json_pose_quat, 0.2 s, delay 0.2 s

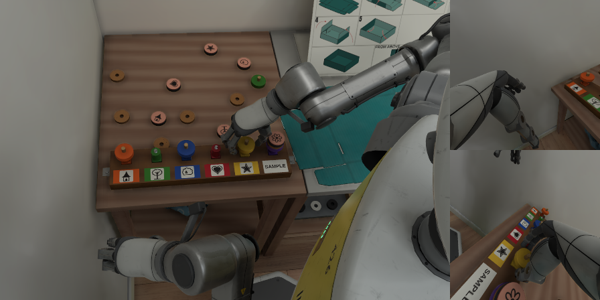R 352 -320 844, 0 -1 -100, 75 66 -1, 50, tips 13 18 134, 26 84 136, 7 83 136, -11 43 69. L 409 46 926, 19 -29 -94, -86 -51 -2, 104, tips 9 10 133, 25 -112 135, 6 -113 135, -11 -113 131. Base. Camera 202 209 1718, 19 -48 -86, -88 -47 7
{"right": {"position": [0.352, -0.320, 0.844], "rotation": [0.003, 0.414, 0.910, -0.006], "gripper": 0.050, "thumb": [0.013, 0.018, 0.134], "index": [0.026, 0.084, 0.136], "middle": [0.007, 0.083, 0.136], "ring": [-0.011, 0.043, 0.069]}, "left": {"position": [0.409, 0.046, 0.926], "rotation": [0.079, 0.855, -0.488, 0.158], "gripper": 0.104, "thumb": [0.009, 0.010, 0.133], "index": [0.025, -0.112, 0.135], "middle": [0.006, -0.113, 0.135], "ring": [-0.011, -0.113, 0.131]}, "base": [0.000, 0.000, 0.000]}

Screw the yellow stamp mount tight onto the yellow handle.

{"right": {"position": [0.354, -0.326, 0.844], "rotation": [-0.002, 0.070, 0.998, -0.005], "gripper": 0.049, "index": [0.026, 0.083, 0.136], "ring": [-0.011, 0.043, 0.071]}, "left": {"position": [0.410, 0.046, 0.926]}}
